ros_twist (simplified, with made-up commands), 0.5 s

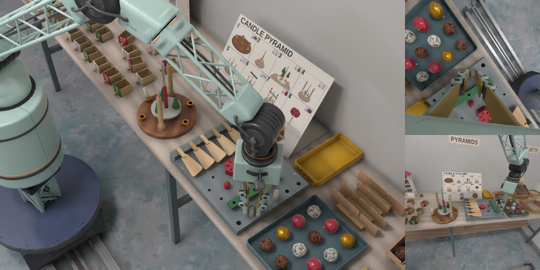R 99 -930 46, 0 0 -100, -42 91 0, 23. Base. Camera -647 -1267 1281, 54 37 -75, 56 -83 -1

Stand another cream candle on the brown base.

twist: {linear: {x: 0.000, y: 0.000, z: 0.000}, angular: {x: 0.00, y: 0.00, z: 0.00}}
gripper: {position: 0.000}
cmd_vel: {linear: {x: 0.000, y: 0.000}, angular: {z: 0.000}}
